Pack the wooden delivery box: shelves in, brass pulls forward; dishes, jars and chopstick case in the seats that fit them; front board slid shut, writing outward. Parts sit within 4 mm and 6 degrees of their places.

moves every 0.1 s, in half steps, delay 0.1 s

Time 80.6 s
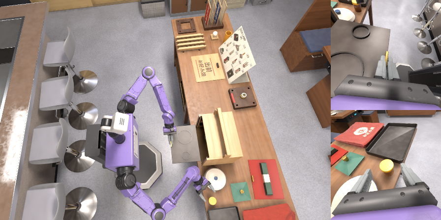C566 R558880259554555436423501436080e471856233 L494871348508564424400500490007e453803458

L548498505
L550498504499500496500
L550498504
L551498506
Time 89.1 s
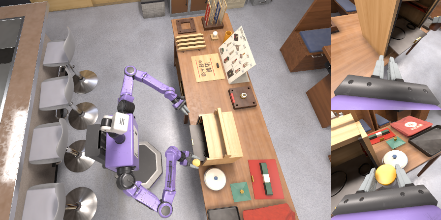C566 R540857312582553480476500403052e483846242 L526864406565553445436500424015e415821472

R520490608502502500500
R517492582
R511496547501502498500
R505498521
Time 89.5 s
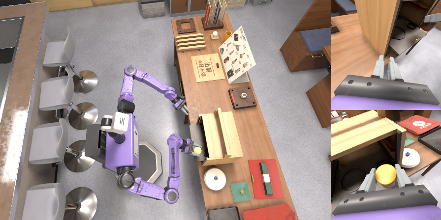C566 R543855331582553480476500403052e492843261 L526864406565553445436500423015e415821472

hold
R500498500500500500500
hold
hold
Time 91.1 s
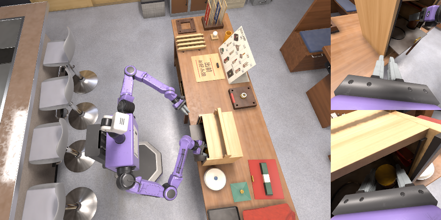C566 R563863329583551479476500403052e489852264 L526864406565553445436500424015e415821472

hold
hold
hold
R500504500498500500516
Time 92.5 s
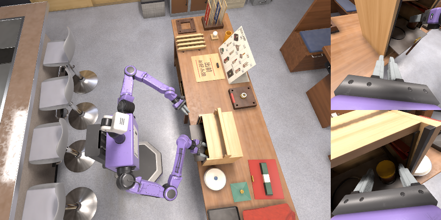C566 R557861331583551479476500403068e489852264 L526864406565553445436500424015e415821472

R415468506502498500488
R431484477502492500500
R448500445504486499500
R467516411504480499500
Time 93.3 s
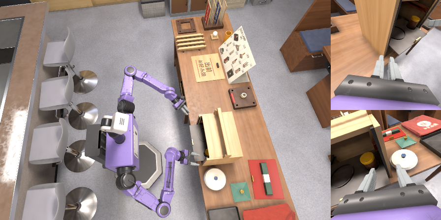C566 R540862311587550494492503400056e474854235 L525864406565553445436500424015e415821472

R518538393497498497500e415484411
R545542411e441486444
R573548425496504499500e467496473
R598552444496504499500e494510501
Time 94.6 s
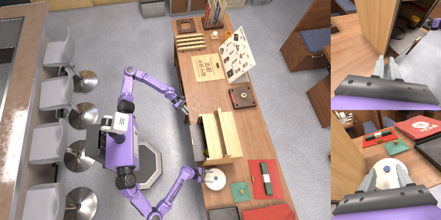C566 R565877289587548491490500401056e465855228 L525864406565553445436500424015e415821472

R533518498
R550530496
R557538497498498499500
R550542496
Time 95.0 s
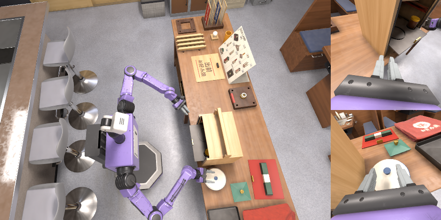C566 R569880289588547491490500401056e467856230 L525864406565553445436500424015e415821472

R538538497
R524530498
R514520499
R508512498
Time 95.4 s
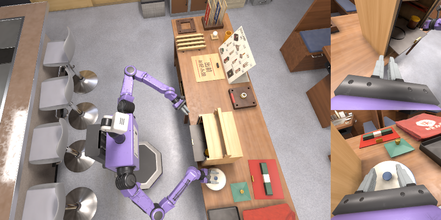C566 R577886288588547491491499400056e469859234 L525864406565553445436500424015e415821472

hold
hold
R500500500500500500460
R500500500500500500460
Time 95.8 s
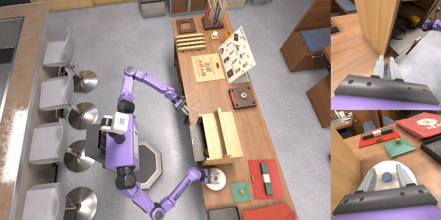C566 R577887288588547492491499400056e469859234 L525864406565553445436500424015e415821472

R500500500500500500479
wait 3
R500482500e500502500
R498464500e503494495
R486448495500504500500e504476483
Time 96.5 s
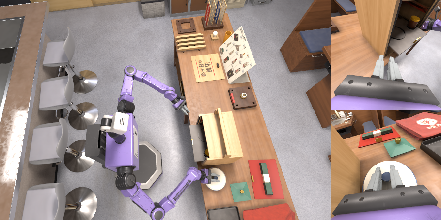C566 R577887288588547491491499400026e469859234 L525864406565553445436500424015e415821472

R468438487501508498500e501462471
R434434474501516498500
R407432463500522498500
R386430459500526498500
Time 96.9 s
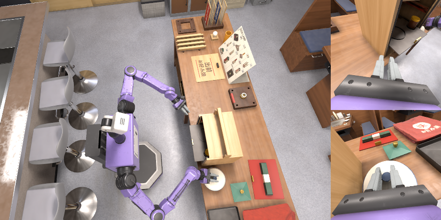C566 R573879286587547488487500401026e469854230 L526864406565553445436500424015e415821472

R377430468500524498500
R376428490501518498500
R381426518e489472478
R388428549501500498500
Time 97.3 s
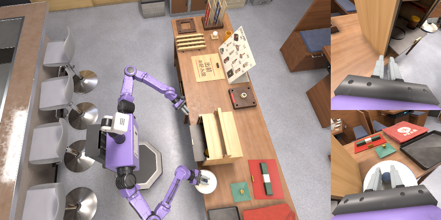C566 R554868281585547477474499403026e464847222 L526864406565553445436500424015e415821472

R398428574501492498500
R412430595500484498500
R424434611500480498500
R441442625500480498500e584494575
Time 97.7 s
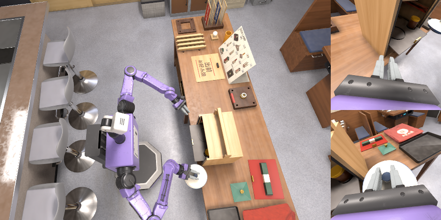C566 R535856293586547480478500402026e469844224 L526864406565553445436500424015e415821472

R460452635501484498500e595492599
R480462642501488498500
R496472647501490498500
R510482648
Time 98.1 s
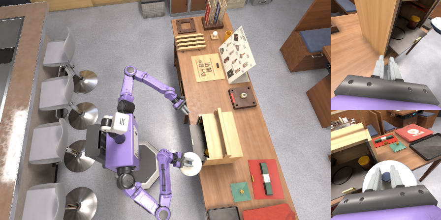C566 R529849311588546487486500401026e481842237 L526864406565553445436500424015e415821472

R521490647
R530496643500500498500e546492643
R536500642
R543504638500504498500
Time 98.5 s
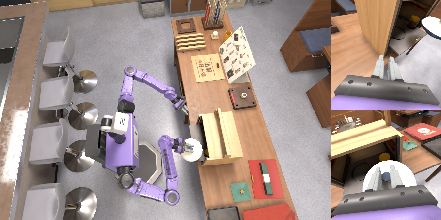C566 R533848338588546489487500401026e494839266 L526864406565553445436500423015e415821472

R546506631502504500500
R540506610502504500500
R530506583502502500500
R517502547
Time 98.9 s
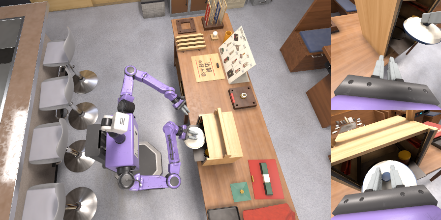C566 R540849357588546486484500401026e495840282 L526864406565553445436500423015e415821472

R507498521
hold
hold
hold
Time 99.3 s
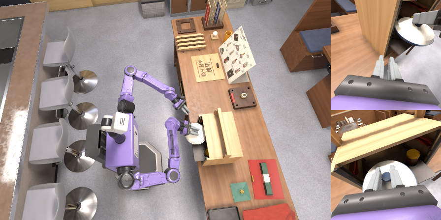C566 R542850363588546486484501401026e494841288 L526864406565553445436500424015e415821472

hold
R515502501500500498500
R535508502
R567518505
R588524506500500498500e483536523
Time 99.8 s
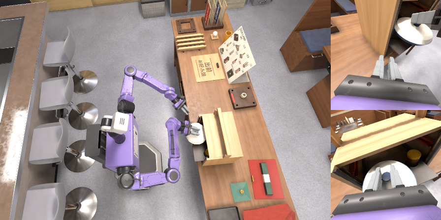C566 R545851363588545486484501401026e493843289 L526864406565553445436500424015e415821472

R588524506
R571520506
R548516503
R529514501
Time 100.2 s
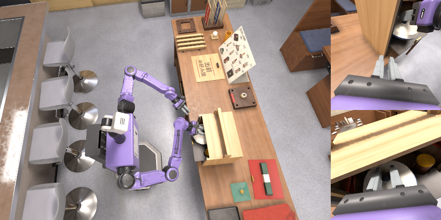C566 R559855365588545486484500401026e490847293 L526864406565553445436500423015e415821472

R515514501
R506514501
R502514500
R498512500
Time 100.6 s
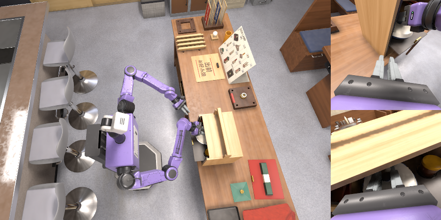C566 R562858365588545486484501401026e490848293 L526864406565553445436500424015e415821472

hold
R498502499
hold
hold
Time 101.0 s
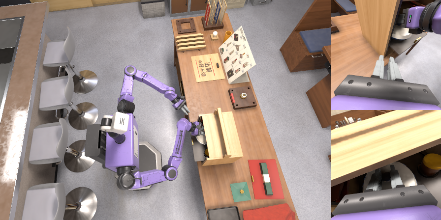C566 R562859365588545486484500401026e489849293 L526864406565553445436500424015e415821472

R500504498500502500520
hold
hold
R500500500
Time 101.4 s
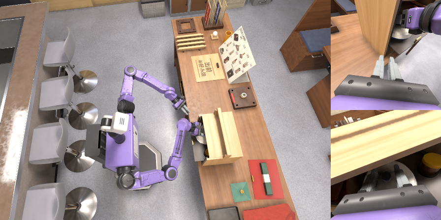C566 R562860365588545486484500401046e489849294 L525864406565553445436500424015e415821472

hold
hold
R481490498
R458480496
R426466493e511488477
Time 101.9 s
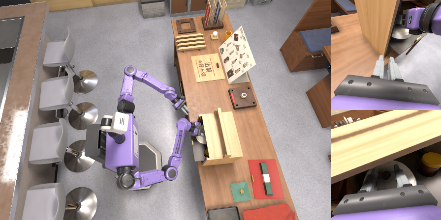C566 R561859365588545485484500401046e489849294 L526864406565553445436500424015e415821472

R407460489500498500500 L499498496
R406462483500494500500 L498498484503498503500
R418470476498488500475 L496498468503496505500
R440486465499476502500 L495500444507494511500
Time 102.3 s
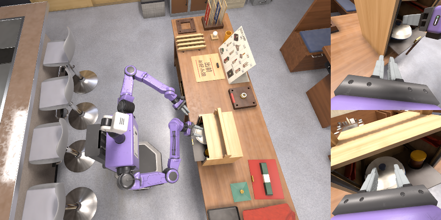C566 R545852363589544489487501401031e492845287 L525864404565554446436500423015e417820472

R458498454499464502500 L494502421510492514500
R473508445499456502500 L490504408510490516500
R482512443499452502500 L489506402510488514500
R489514443498450500500e450560378 L488508404507486513500
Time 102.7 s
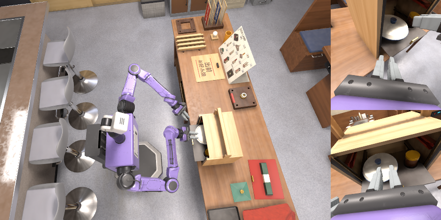C566 R540852356589545505506500400021e491849275 L524864393562561452439499420015e425814471

R491516445498450500500e440552379 L486512405505484511500
R491518445498450500500e434542380 L482520399504480507500
R492518442498450500500e431524381 L480528392503476503500
R492520440497450503500e429510383 L486532382500468498500
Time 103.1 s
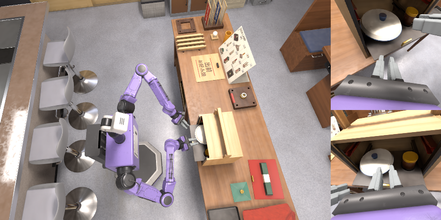C566 R538855347584546529534499406021e483858255 L522867377562567460447498415015e440805466

R492518438497450505500e430490387 L494532380496460491500
R490520439497450505500e436462386 L503530384494456483500
R490520439496450507500e444432386 L510524397493456479500
R491520434494450508500e448414395 L512516419495462479500
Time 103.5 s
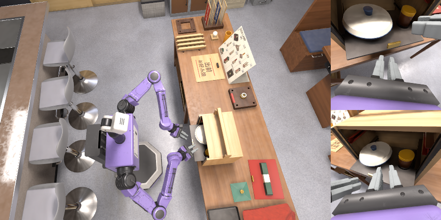C566 R536859336569549553562497421021e469855231 L521873356574562476470500405015e469804445

R492518432494450510500e450412411 L511510442496470482500
R491518428492452510500e451414425 L507506470
R492518424492452510500e456424443
R497516418492452508500
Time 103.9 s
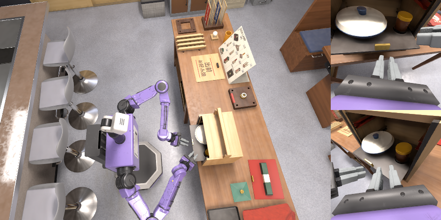C566 R535862326552555566579498439021e463844220 L523875348581556485482500402015e477805432

R500518412491452506500
R502518405493452506500
R503518399493452506500
R506518394493450506500
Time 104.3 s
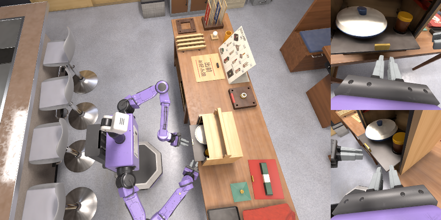C566 R535865311532560574592498462021e457835213 L523875348581556485482500402015e478805431

R506518388495448503500 L500500500
R507518383495448503500
R507516381497450503500
R507512398497458503500
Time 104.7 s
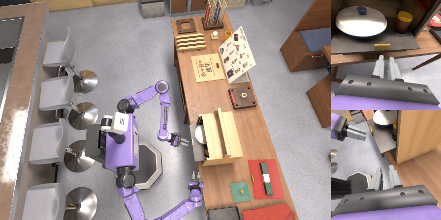C566 R536869290507563577600499492021e456833213 L523875348581556485482500402015e478805431

R506510421499466502500
R503508452
hold
R498502492499496502500
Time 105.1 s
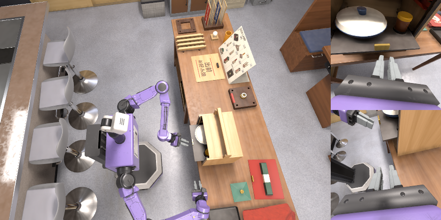C566 R537870280496564577600500506021e458833214 L523875348581556485482500402015e478805431

hold
R500500500
hold
hold
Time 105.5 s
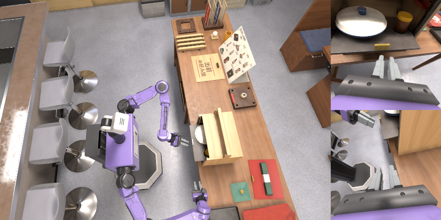C566 R537870279494564577600500507021e459833214 L523875348581556485482500402015e478805431

hold
L500500500
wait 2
L517500502500498500500
L534498504
L553498506
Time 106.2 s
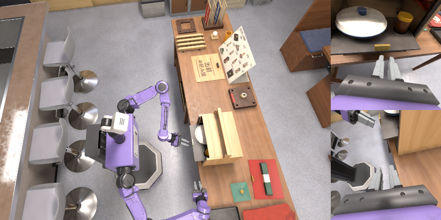C566 R537870279494564577600501507021e459833214 L525875348582556486483500401015e478806431

L565500507
L572500508
L578500508
L577500511
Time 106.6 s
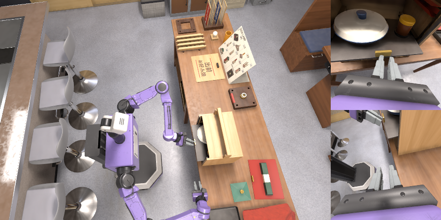C566 R537870279495564577600500507021e459833214 L536875349581556486483500401015e478808432

L574500509
L564500509
L553500508
L538500505
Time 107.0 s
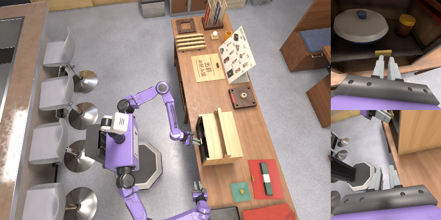C566 R537870279494564577600500507021e459833214 L546875350581556486483500401015e478809431

L528500504
hold
hold
hold
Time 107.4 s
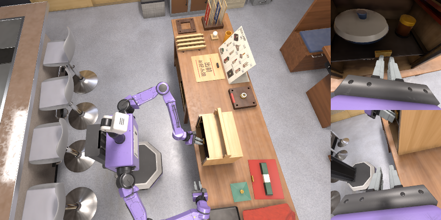C566 R537870279494564577600500507021e459833214 L550875351581556486483500401015e479810431

hold
L483500498
L458500496
L426500493
L408498495500500500526
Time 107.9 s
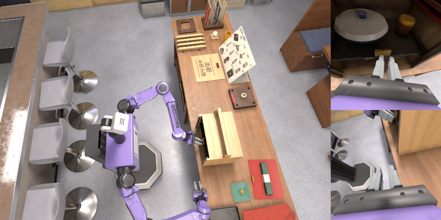C566 R537870279494564577600501507021e459833214 L548875351582556486483500401015e478810431

L415488514500496500500
L434478540500492500500
L461464577500488502500
L481452609501484504500
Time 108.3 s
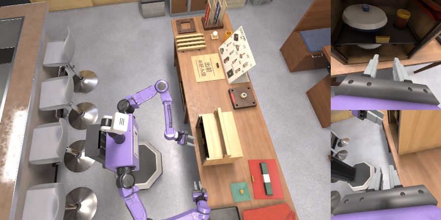C566 R537870279494564577600501507021e459833214 L534873352582556487485500401041e476807434

L494444629501482504500
L499440636501480504500
L502438637500480502500
L504438637500480502500
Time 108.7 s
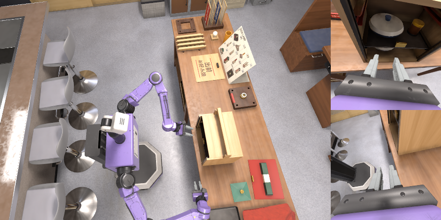C566 R537870279494564577600501507021e459833214 L532865371582557495494500400041e464802449

L504440637500480502500
L502440637500480502500
L498440638500478500500
L494440639500478498500
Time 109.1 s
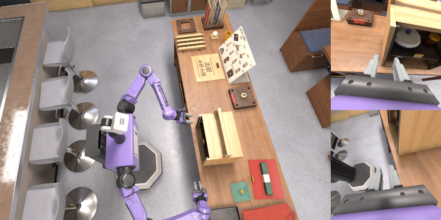C566 R537870279494564577600501507021e459833214 L532854396581558505506500400041e442803464

L488440639500478498500
L484442640501478496500
L478442639501478496500
L473444638501478494500
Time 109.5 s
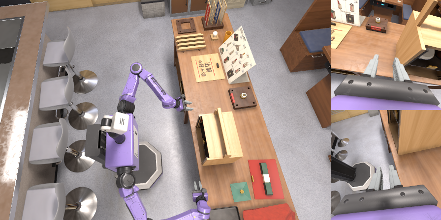C566 R537870279494564577600501507021e459833214 L531845416581557513516500401041e429808470

L469442637501478494500
L468446633503478493500
L472454614503480495500
L478466588503484495500
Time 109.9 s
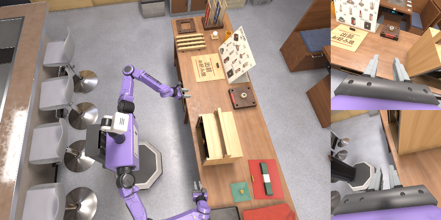C566 R537870279494564577600501507021e459833214 L526836438581554523528499404041e413820472

L486478553
hold
L498494509
hold
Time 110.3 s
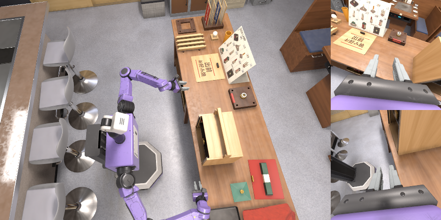C566 R537870279494564577600501507021e459833214 L523832449580552529534500406041e408825472

hold
hold
B502500500
B510500499
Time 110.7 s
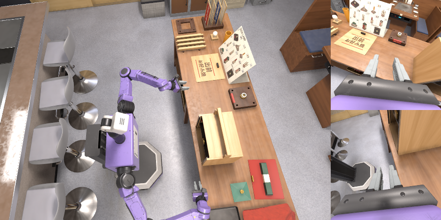C566 R537870279494564577600501507021e459833214 L523831450580552529534500406041e408825472

B520500499
L506504501 B531500498
B541500497
B550500496
